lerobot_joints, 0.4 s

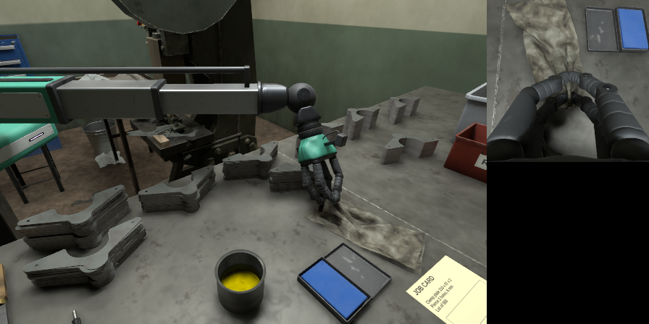R joints -7 211 211 -33 -75 145, 1027 -4 813, 33 -48 -81, -71 -70 13, 0, tips 18 -3 147, 18 6 148, -18 9 148, -18 -7 148. Torso joints 683. Camera 899 -538 1220, -12 85 -52, 99 14 -1
{"j1.pos": -7.3, "j2.pos": 211.3, "j3.pos": 211.3, "j4.pos": -32.7, "j5.pos": -74.6, "j6.pos": 145.0, "grip.pos": 0, "thumb_x.pos": 18.4, "thumb_y.pos": -3.0, "thumb_z.pos": 147.2, "index_x.pos": 18.4, "index_y.pos": 6.2, "index_z.pos": 148.1, "middle_x.pos": -18.4, "middle_y.pos": 9.0, "middle_z.pos": 147.7, "ring_x.pos": -18.4, "ring_y.pos": -7.0, "ring_z.pos": 147.7, "t1.pos": 682.9}

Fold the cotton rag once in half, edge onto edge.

{"j1.pos": -8.3, "j2.pos": 234.5, "j3.pos": 234.5, "j4.pos": -35.7, "j5.pos": -86.4, "j6.pos": 143.8, "grip.pos": 0, "thumb_x.pos": 18.4, "thumb_y.pos": 23.9, "thumb_z.pos": 129.9, "index_x.pos": 18.4, "index_y.pos": -33.7, "index_z.pos": 120.2, "middle_x.pos": -18.4, "middle_y.pos": -30.0, "middle_z.pos": 121.6, "ring_x.pos": -18.4, "ring_y.pos": 31.8, "ring_z.pos": 120.8, "t1.pos": 682.8}
